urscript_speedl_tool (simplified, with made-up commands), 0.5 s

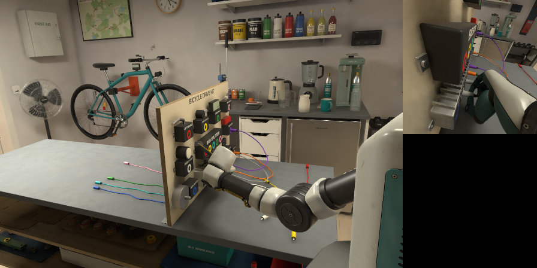R 22 494 1037, -36 86 37, 51 -14 85, 0, tips 15 36 105, 18 57 108, 7 45 62, -11 43 56, -22 42 51. Base. Camera 560, -2 29 96, 100 5 0

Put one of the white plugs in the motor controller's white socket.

speedl(in_tool([-0.006, 0.002, -0.003, 0.00, 0.00, 0.00]), a=5)
rq_move(243)
set_thumb([-0.012, -0.051, 0.028])
set_index([-0.011, 0.052, 0.034])
set_middle([0.000, 0.000, 0.000])
set_ring([0.000, 0.000, 0.000])
set_little([0.000, 0.000, 0.000])
set_base([0.000, 0.000, 0.000])
